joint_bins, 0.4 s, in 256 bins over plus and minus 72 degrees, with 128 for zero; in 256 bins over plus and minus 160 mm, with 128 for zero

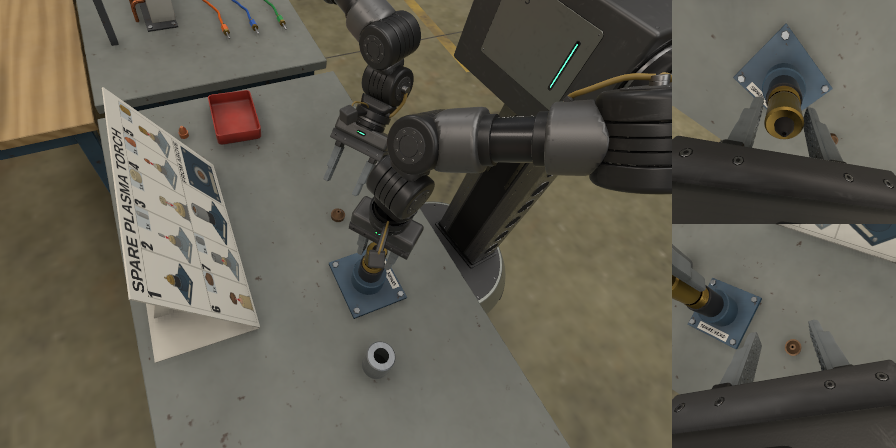R joints 96 13 -101 118 -68 -37 -17, 529 -7 977, 55 30 -78, 48 -88 0, 56. L joints 115 14 -130 95 -54 21 -161, 556 160 966, 0 0 -100, 49 -87 0, 47. Torso joints 739. Camera 849 409 1629, -33 -43 -84, -86 50 8

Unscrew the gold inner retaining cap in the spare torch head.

128 128 128 128 128 128 128 131 128 128 128 128 128 128 126 16 128
